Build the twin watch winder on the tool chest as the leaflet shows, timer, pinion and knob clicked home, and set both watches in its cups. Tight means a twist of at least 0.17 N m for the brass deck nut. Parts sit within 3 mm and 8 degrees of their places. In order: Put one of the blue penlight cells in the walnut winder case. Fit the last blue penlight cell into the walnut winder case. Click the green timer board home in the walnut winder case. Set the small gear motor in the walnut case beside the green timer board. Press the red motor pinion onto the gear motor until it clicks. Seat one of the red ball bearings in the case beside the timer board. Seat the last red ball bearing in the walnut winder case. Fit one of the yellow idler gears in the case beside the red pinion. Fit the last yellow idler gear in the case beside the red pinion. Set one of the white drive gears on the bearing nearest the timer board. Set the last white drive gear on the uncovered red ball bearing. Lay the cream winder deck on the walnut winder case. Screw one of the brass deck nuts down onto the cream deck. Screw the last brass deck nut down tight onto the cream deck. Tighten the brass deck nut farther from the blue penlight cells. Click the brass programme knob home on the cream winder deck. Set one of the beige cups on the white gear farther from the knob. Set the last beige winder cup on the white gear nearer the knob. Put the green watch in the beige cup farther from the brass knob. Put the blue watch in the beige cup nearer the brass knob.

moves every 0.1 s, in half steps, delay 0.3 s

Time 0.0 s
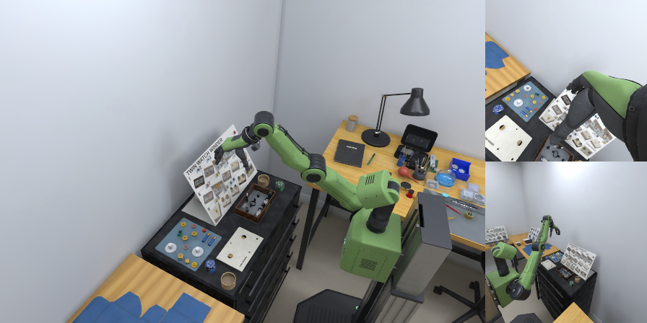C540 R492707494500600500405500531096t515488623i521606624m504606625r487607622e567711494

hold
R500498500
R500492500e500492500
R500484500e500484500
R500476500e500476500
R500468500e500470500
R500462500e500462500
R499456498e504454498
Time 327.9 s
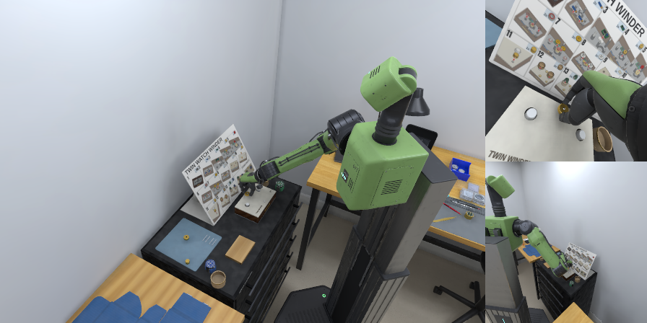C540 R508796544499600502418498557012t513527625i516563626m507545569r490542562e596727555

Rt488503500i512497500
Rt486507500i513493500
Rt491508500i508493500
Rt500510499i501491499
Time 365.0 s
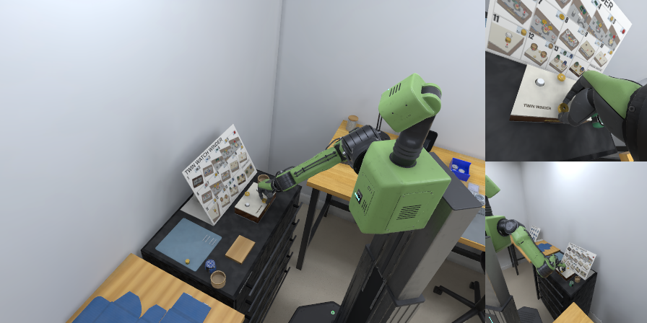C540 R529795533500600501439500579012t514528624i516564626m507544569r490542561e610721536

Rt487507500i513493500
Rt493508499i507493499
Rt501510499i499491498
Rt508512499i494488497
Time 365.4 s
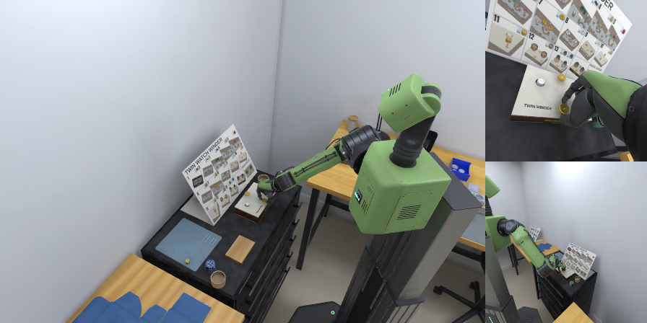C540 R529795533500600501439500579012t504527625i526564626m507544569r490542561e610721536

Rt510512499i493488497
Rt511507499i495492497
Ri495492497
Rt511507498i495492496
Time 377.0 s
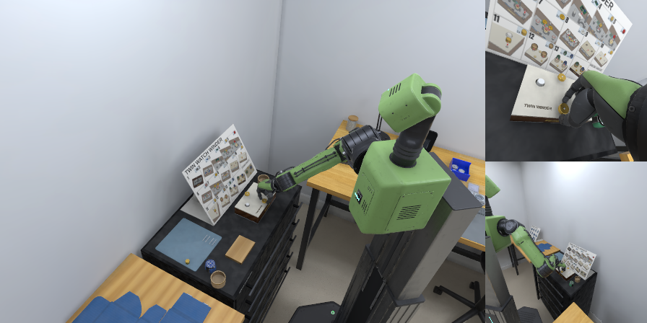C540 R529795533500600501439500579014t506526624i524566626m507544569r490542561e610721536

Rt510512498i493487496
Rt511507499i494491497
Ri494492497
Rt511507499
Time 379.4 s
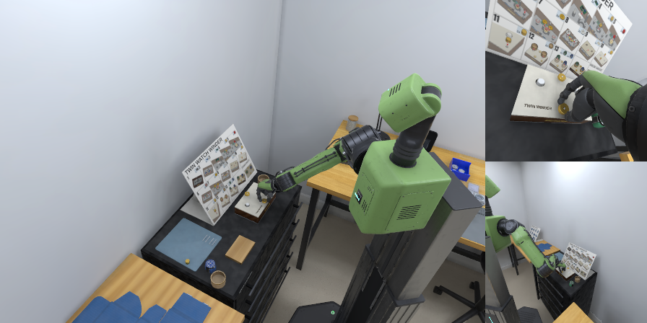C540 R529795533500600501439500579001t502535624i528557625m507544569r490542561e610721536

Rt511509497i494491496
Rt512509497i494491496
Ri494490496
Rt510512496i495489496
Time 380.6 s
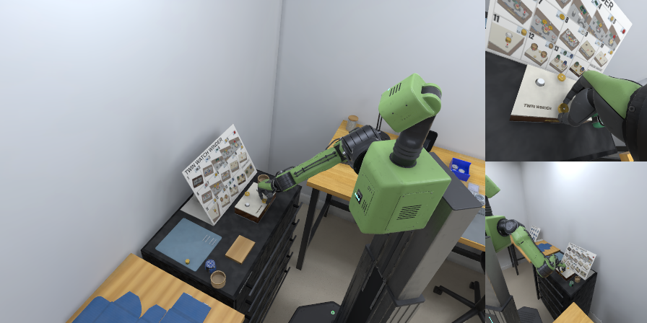C540 R529795533500600501439500579013t515527624i516565626m507544569r490542561e610721536

Rt491508500i508493500
Rt500510499i501491499
Rt507512498i495488497
Rt510512498i493487496
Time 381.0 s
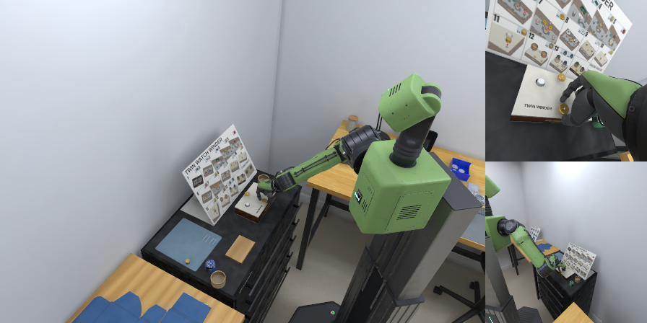C540 R529795533500600501439500579010t501528624i529563626m507544569r490542561e610721536

Rt511507499i495491497
Ri495492497
Rt511507499i495492497
Rt511508498i494492496
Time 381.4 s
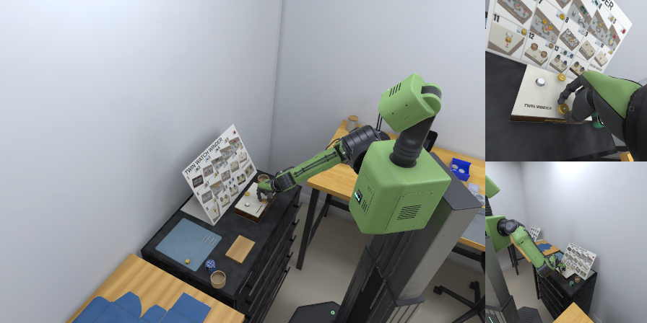C540 R529796533500600501439500579000t502535624i528556626m507544569r490542561e610721536

Rt512509497i494491496
Rt512510497i494490496
Rt512511496i495489496
Ri496489496
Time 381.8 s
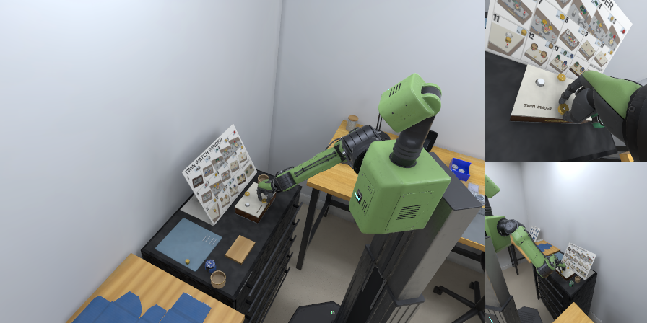C540 R529795533500600501439500579005t505532624i524559626m507544569r490542561e610721536

Rt509513496
Rt503499500i498502500
Rt501496500i499504500
Ri500505500
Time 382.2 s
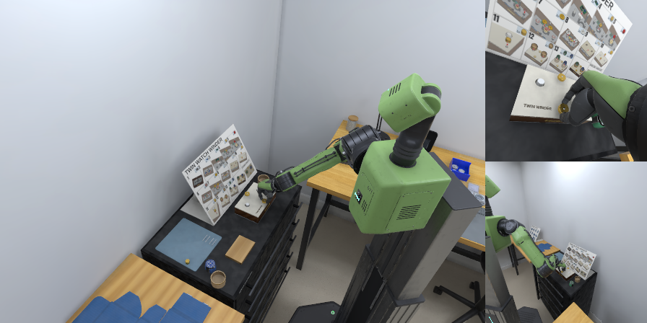C540 R529796533500600501439500579009t513529624i517562626m507544569r490542561e610721536

Rt495498500i504502500
Rt489501500i510499500
Rt486505500i514494500
Rt488507500i512493500
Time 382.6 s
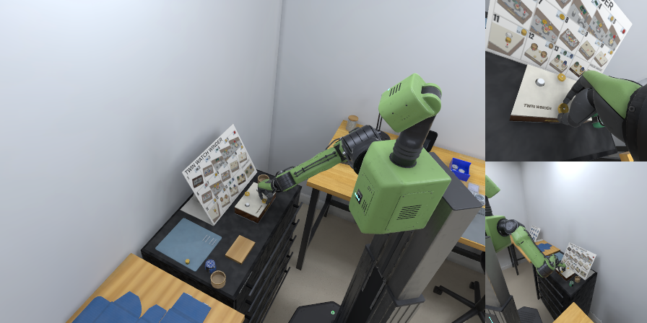C540 R529795533500600501439500579015t515525624i516567626m507544569r490542561e610721536

Rt496509499i504492499
Rt504511499i496489498
Rt510513498i493487496
Rt511508499i494491497
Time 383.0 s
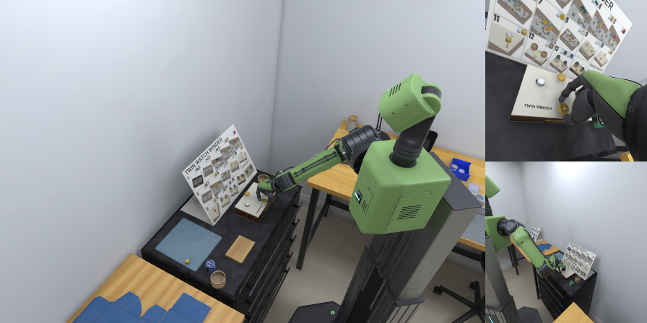C540 R529795533500600501439500579008t499530624i531561626m507544569r490542561e610721536

Rt511507499
R500500500i495492497
Rt511508498i494492496
Rt512508498
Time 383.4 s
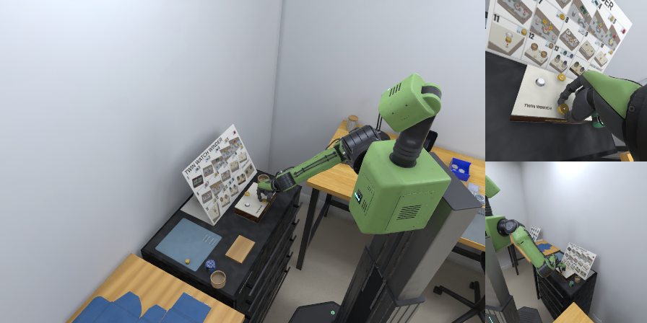C540 R529795533500600501439500579001t502535624i527557626m507544569r490542561e610721536

Rt512509497i494491496
Rt512510496i495490496
Ri495489496
Rt509513496
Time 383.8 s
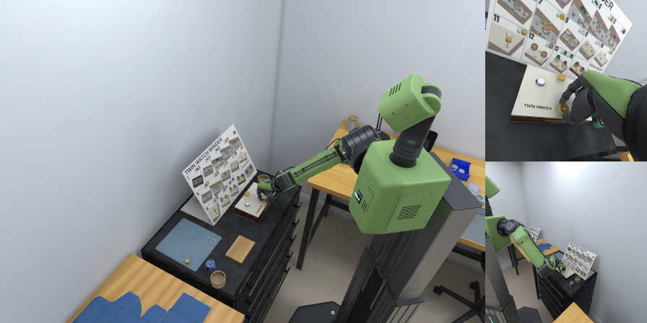C540 R529795533500600501439500579006t507531624i523560626m507544569r490542561e610721536

Rt503500500i497501500
Rt501497500i499503500
Rt501496500i500505500
Rt498497500i503503500
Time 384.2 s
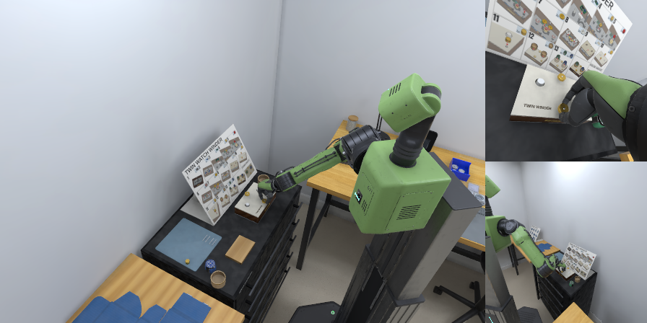C540 R529796533500600501439500579009t514529624i516562626m507544569r490542561e610721536

Rt492500500i508500500
Rt486504500i512496500
Rt486507500i512493500
Rt493508499i507493499
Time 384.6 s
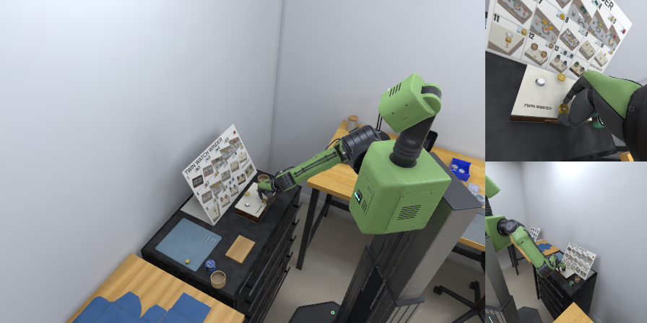C540 R529795533500600501439500579015t514525624i516567626m507544569r490542561e610721536

Rt502510499i500491498
Rt508512499i494488497
Rt510512499i493488497
Rt510507500i494491498
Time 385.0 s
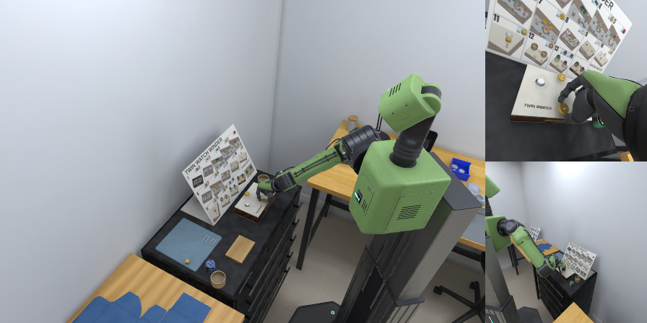C540 R529796533500600501439500579005t499532624i530560626m507544569r490542561e610721536

Rt511507499i495492497
Ri495492496
Rt512508498i495491496
Rt512509497i494491496
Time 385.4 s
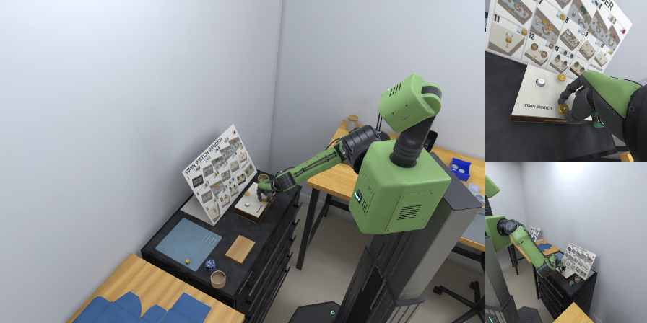C540 R529795532500600501439500579001t502534624i527557626m507544569r490542561e610721536

Rt512510496i494490496
Rt511511496
Rt509512496i496488496
Rt507513496
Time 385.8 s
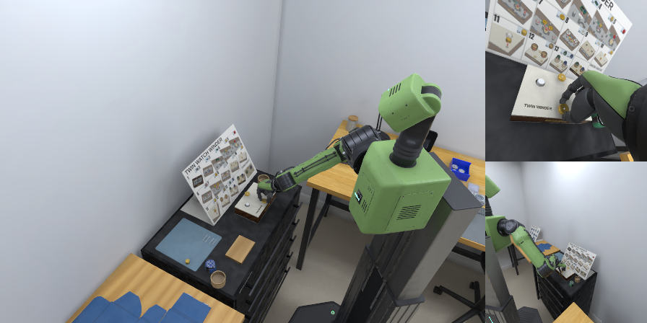C540 R529795533500600501439500579007t508531624i522561626m507544569r490542561e610721536

Rt502498500i498502500
Rt501495500i500505500
Rt498496500i501505500
Rt494498500i506502500
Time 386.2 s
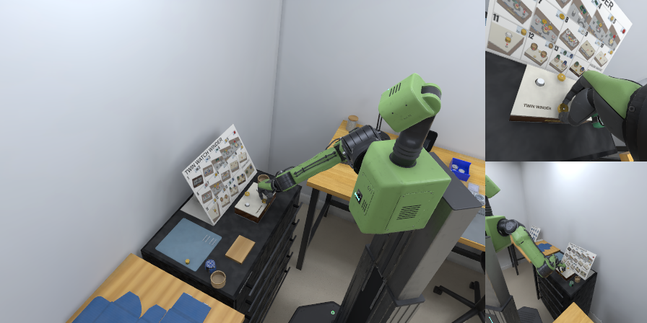C540 R529796533500600501439500579009t515529624i515562626m507544569r490542561e610721536

Rt488502500i511498500
Rt486506500i513494500
Rt490508499i510493499
Rt498509499i503492499
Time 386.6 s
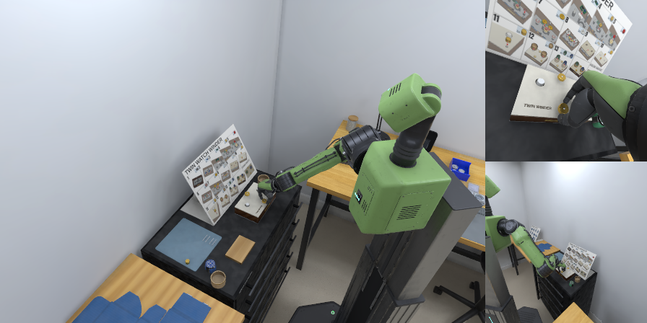C540 R529796533500600501439500579016t511525624i519567626m507544569r490542561e610721536

Rt506511499i496489498
Rt510512499i493487497
Rt510508500i494491498
Rt510507499
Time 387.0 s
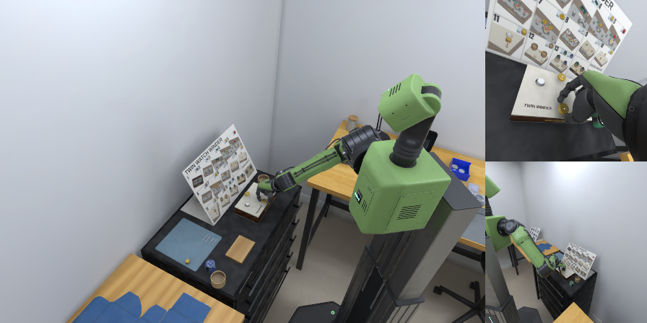C540 R529796533500600501439500579003t500534624i530558625m507544569r490542561e610721536

Rt511507498i495492496
Rt511508498i494491496
Rt512508497i494491495
Rt512509497i494491496
